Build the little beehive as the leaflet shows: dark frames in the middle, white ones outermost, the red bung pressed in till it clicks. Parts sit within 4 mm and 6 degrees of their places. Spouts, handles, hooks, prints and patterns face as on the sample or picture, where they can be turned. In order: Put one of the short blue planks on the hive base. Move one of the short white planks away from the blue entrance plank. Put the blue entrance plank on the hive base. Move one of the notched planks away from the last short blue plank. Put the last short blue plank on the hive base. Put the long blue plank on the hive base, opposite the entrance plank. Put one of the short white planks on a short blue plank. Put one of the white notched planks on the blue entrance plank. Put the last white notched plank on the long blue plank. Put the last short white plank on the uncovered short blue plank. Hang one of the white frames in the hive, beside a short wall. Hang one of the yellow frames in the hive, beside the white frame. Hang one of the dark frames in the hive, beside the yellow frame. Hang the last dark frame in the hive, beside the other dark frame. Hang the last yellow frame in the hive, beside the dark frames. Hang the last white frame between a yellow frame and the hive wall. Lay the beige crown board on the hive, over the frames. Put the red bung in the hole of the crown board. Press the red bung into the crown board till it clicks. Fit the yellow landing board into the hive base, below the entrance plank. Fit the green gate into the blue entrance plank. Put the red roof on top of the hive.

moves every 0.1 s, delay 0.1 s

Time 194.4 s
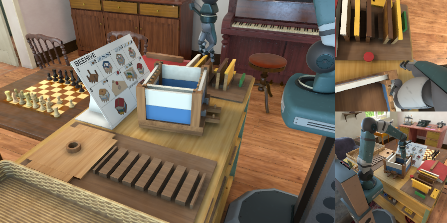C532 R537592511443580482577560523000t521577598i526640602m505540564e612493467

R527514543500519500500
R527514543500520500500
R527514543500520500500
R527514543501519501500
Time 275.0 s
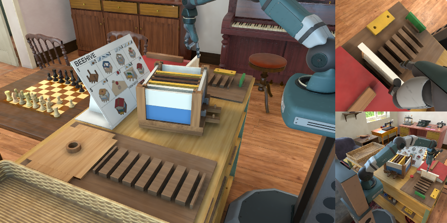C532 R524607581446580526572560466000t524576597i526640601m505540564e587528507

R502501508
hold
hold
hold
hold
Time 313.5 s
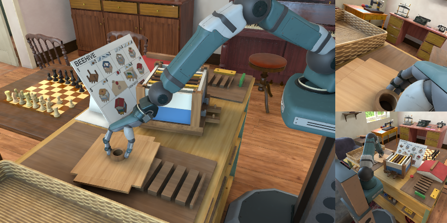C532 R463639409488592464403497525042t515520624i521577626m504577626e561532437

hold
hold
R500500499503496499500t501519496i500488498m500491498
R499500498507493499500t501516496i500490498m500492498
R499500497509490498500t500514497i500492498
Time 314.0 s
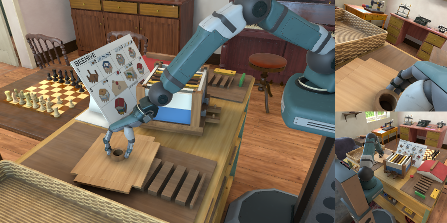C532 R463639410490594466402497522042t515520624i521577626m504577626e561532437

R499499497511488498500t499513498i500493499m500493499
R500499497511487498500t499513498m500494499
R500499497511487499500t498512498i500494500
R500500497511486500500
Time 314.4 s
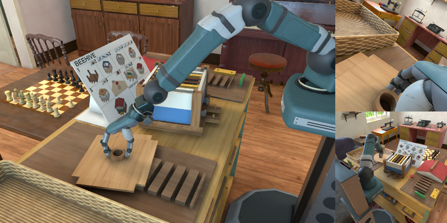C532 R463639409497598480400498504043t516519624i521577625m504577626e560533436

R500500497511486500500t498511498
R500500497510486501500
R500500497510486501500
R501500498510486501500i500494499m501495499
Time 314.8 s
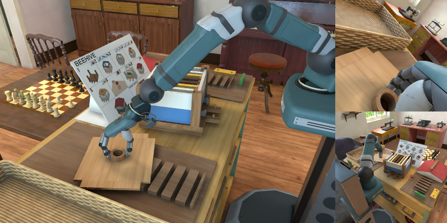C532 R463639409499600495401498484043t516519624i521578626m503576626e560534435

R501500498509487502500t497511498
R501500498507489502500
R501500498505492501500
R500500499503496501500
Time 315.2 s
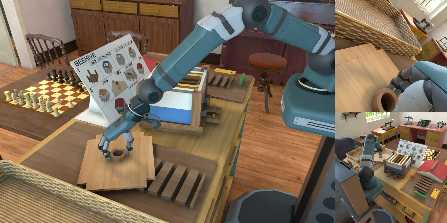C532 R463639409497600507406499467043t515519624i521578625m504576626e560535435

R500500499
hold
hold
R501500499503495501500
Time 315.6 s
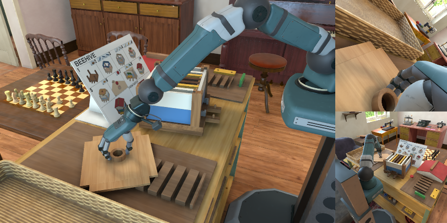C532 R463639409496600508406499465043t514519624i521577625m504576626e560535434

R501500499506491502500
R501500499506491502500
R501500499505493502500
R501500499503496501500
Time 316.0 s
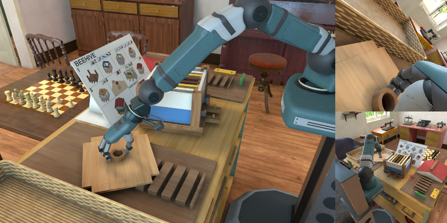C532 R463639409492599514410499456043t514519624i521578625m504576626e560534434

hold
hold
R500500500t500508499i500496500m501496499
Rt500503500i500499500m500499500
